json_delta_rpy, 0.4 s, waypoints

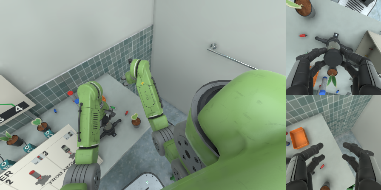R 589 -312 227, 56 -12 -82, -22 -98 0, 50, tips 18 -33 147, 18 33 147, -18 33 147, -18 -33 147. L 488 -65 144, 1 0 -100, -49 87 0, 31, tips 19 23 145, 18 -24 145, -18 -22 145, -18 22 145. Base. Camera 95 -44 814, 49 -35 -80, -58 -81 0

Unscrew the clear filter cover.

{"right": {"position": {"x": -0.1, "y": -0.3, "z": -0.7}, "grip": 0.41, "thumb": {"thumb_x": 0.0, "thumb_y": 0.2, "thumb_z": 0.0}, "index": {"index_x": 0.0, "index_y": 0.3, "index_z": 0.0}, "middle": {"middle_x": 0.0, "middle_y": 0.3, "middle_z": 0.0}, "ring": {"ring_x": 0.0, "ring_y": -0.3, "ring_z": 0.0}}, "left": {"position": {"x": -0.7, "y": -1.1, "z": 0.9}, "rotation": {"roll": -0.1, "pitch": 0.5, "yaw": 45.5}, "grip": 0.26, "thumb": {"thumb_x": 0.0, "thumb_y": 1.3, "thumb_z": 0.1}, "index": {"index_x": 0.0, "index_y": -0.9, "index_z": 0.0}, "middle": {"middle_x": 0.0, "middle_y": -1.0, "middle_z": 0.0}, "ring": {"ring_x": 0.0, "ring_y": 1.2, "ring_z": 0.1}}, "base": {"forward": 0.3, "left": -0.4, "turn_left": 0.0}}
